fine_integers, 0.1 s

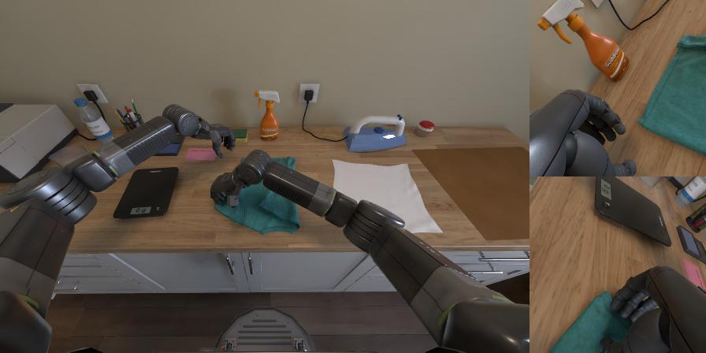R 452 129 926, 0 1 -100, 34 94 1, 33, tips 15 23 124, 21 71 125, 4 70 125, -13 71 122, -28 73 109. L 628 143 1002, 7 -5 -100, -82 57 -9, 32, tips 15 -23 125, 21 -70 125, 4 -70 125, -12 -71 122, -28 -73 109. Base. Head 0 48. Camera 72 1 1480, 67 0 -74, 0 -100 0
45195,12897,92568,5476,30923,86,3259,1493,2290,12391,2096,7085,12505,394,7014,12484,-1270,7143,12160,-2800,7339,10924,62810,14293,100248,-14365,27512,-1235,3169,1518,-2347,12465,2086,-7036,12538,411,-6996,12536,-1229,-7105,12176,-2797,-7303,10947,0,0,0,-14,8355

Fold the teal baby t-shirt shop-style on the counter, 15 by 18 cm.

45175,12792,92066,5494,30936,26,3286,1507,2260,12398,2099,7111,12514,395,7047,12503,-1274,7189,12162,-2792,7324,10923,62796,14299,100248,-14367,27515,-1238,3203,1528,-2316,12470,2084,-7054,12541,413,-7013,12541,-1232,-7100,12179,-2789,-7289,10946,1,-8,1,-44,8336
